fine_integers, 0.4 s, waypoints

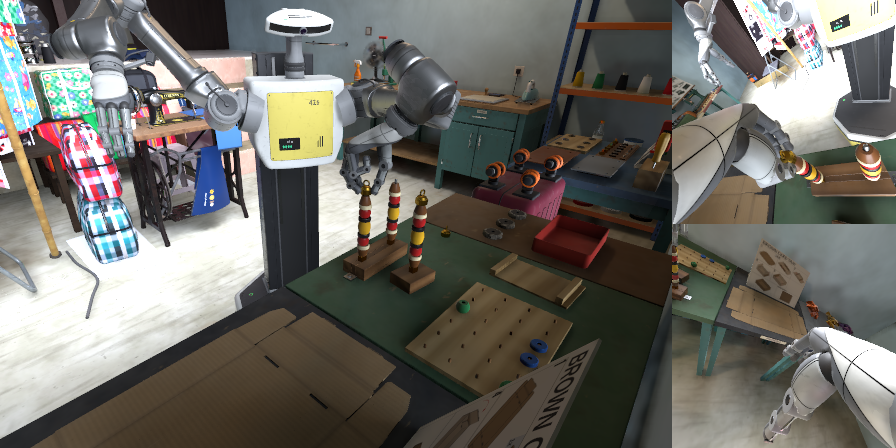R 424 -473 1079, 0 0 -100, 100 0 0, 104, tips 9 -10 133, 25 112 135, 7 113 135, -11 113 131. L 659 -12 1009, 0 0 -100, 66 75 0, 17, tips 16 -34 134, 26 -66 135, 6 -67 135, -11 -47 60. Base. Camera 1363 -345 1305, -84 32 -44, 35 94 1
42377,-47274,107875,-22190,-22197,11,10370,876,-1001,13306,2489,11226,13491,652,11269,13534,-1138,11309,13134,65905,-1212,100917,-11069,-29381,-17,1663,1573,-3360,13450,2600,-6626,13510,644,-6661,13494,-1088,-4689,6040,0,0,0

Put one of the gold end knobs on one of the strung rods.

42337,-47323,107857,-22195,-22205,5,10370,877,-993,13308,2491,11221,13493,655,11266,13535,-1140,11305,13136,65901,-1223,100833,-8172,-30288,-42,1781,1572,-3251,13446,2603,-6725,13509,644,-6764,13495,-1086,-4629,6051,-71,-16,1
